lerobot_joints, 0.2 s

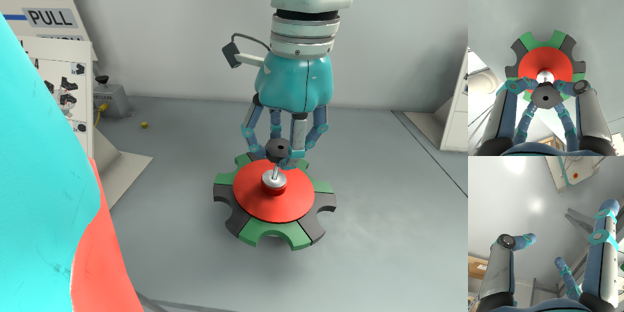R joints 43 94 -69 134 -106 65 -144, 281 -391 144, 1 -1 -100, 94 33 0, 46, tips 0 -29 123, 93 0 111, 0 29 123, -96 0 109. L joints 93 54 -110 129 -101 58 148, 323 194 156, 0 0 -100, 57 82 0, 37, tips 0 24 123, 25 0 123, 0 -26 123, -25 0 123. Torso joints 589. Base. Head 50 42. Camera 130 64 340, 48 57 -66, 76 -64 0
{"right_j1.pos": 42.7, "right_j2.pos": 93.9, "right_j3.pos": -69.1, "right_j4.pos": 134.3, "right_j5.pos": -106.0, "right_j6.pos": 64.7, "right_j7.pos": -144.0, "right_grip.pos": 36, "right_thumb_x.pos": 0.0, "right_thumb_y.pos": -29.5, "right_thumb_z.pos": 122.9, "right_index_x.pos": 93.1, "right_index_y.pos": 0.0, "right_index_z.pos": 111.3, "right_middle_x.pos": 0.0, "right_middle_y.pos": 29.5, "right_middle_z.pos": 122.7, "right_ring_x.pos": -95.9, "right_ring_y.pos": 0.0, "right_ring_z.pos": 108.8, "left_j1.pos": 92.8, "left_j2.pos": 54.3, "left_j3.pos": -109.6, "left_j4.pos": 128.9, "left_j5.pos": -101.0, "left_j6.pos": 57.7, "left_j7.pos": 148.4, "left_grip.pos": 29, "left_thumb_x.pos": 0.0, "left_thumb_y.pos": 24.1, "left_thumb_z.pos": 123.1, "left_index_x.pos": 24.9, "left_index_y.pos": 0.0, "left_index_z.pos": 122.7, "left_middle_x.pos": 0.0, "left_middle_y.pos": -25.9, "left_middle_z.pos": 123.1, "left_ring_x.pos": -25.3, "left_ring_y.pos": 0.0, "left_ring_z.pos": 123.0, "t1.pos": 588.7, "forward.pos": 0.0, "left.pos": 0.0, "turn_left.pos": 0.0, "pan.pos": 49.9, "tilt.pos": 41.6}

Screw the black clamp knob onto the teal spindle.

{"right_j1.pos": 42.7, "right_j2.pos": 93.9, "right_j3.pos": -69.1, "right_j4.pos": 134.3, "right_j5.pos": -106.0, "right_j6.pos": 64.8, "right_j7.pos": -144.0, "right_grip.pos": 36, "right_thumb_x.pos": 0.0, "right_thumb_y.pos": -29.5, "right_thumb_z.pos": 122.9, "right_index_x.pos": 96.0, "right_index_y.pos": 0.0, "right_index_z.pos": 108.5, "right_middle_x.pos": 0.0, "right_middle_y.pos": 29.5, "right_middle_z.pos": 122.7, "right_ring_x.pos": -96.2, "right_ring_y.pos": 0.0, "right_ring_z.pos": 108.5, "left_j1.pos": 91.9, "left_j2.pos": 53.9, "left_j3.pos": -109.9, "left_j4.pos": 128.5, "left_j5.pos": -102.1, "left_j6.pos": 57.4, "left_j7.pos": 148.7, "left_grip.pos": 17, "left_thumb_x.pos": 0.0, "left_thumb_y.pos": 8.6, "left_thumb_z.pos": 116.1, "left_index_x.pos": 4.0, "left_index_y.pos": 0.0, "left_index_z.pos": 112.7, "left_middle_x.pos": -1.0, "left_middle_y.pos": -3.0, "left_middle_z.pos": 112.2, "left_ring_x.pos": -3.9, "left_ring_y.pos": 0.0, "left_ring_z.pos": 113.1, "t1.pos": 588.7, "forward.pos": 0.0, "left.pos": 0.0, "turn_left.pos": 0.0, "pan.pos": 49.9, "tilt.pos": 41.6}
